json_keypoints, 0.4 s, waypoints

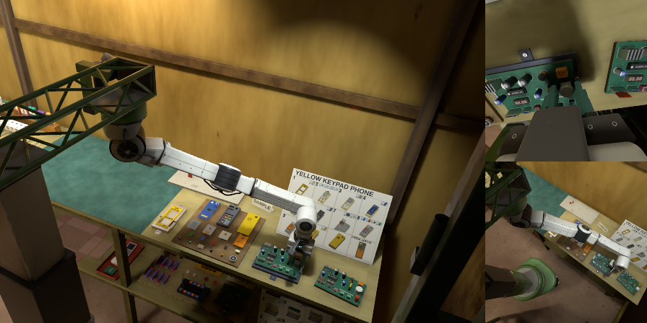R 559 -588 899, 0 0 -100, 5 -100 0, 34. Base. Camera -507 -770 2084, 76 32 -57, 43 -90 7
{"arm": {"points": [559.3, -588.4, 1018.6, 557.9, -561.3, 898.6, 560.5, -615.2, 898.5]}, "base": [0.0, 0.0, 0.000]}

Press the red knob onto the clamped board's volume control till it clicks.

{"arm": {"points": [559.6, -587.1, 1028.2, 558.5, -562.7, 908.2, 560.8, -611.4, 908.2]}, "base": [0.0, -0.1, -0.001]}
